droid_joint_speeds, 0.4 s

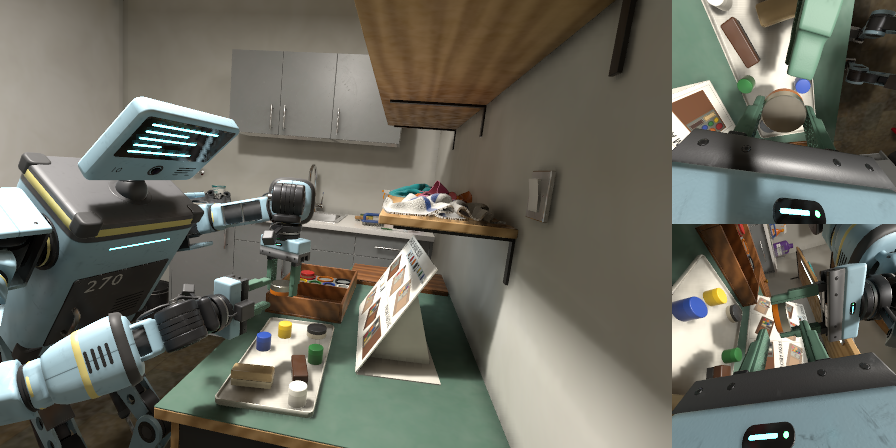R joints 88 36 -56 104 -53 31 -148, 538 10 975, 12 99 1, -1 -1 100, 43. L joints 138 19 -88 83 -76 98 -33, 546 73 973, -1 0 -100, -99 13 1, 53. Torso joints 312. Base. Camera 959 -644 1259, -37 92 -15, 92 39 9

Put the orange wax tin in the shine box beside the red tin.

[0.18, -0.30, -0.24, -0.17, -0.15, -0.20, 0.11, 0.61, 0.00, 0.00, 0.00, 0.00, 0.00, 0.00, 0.00, 0.61, 0.000, 0.000, 0.000, 0.000]
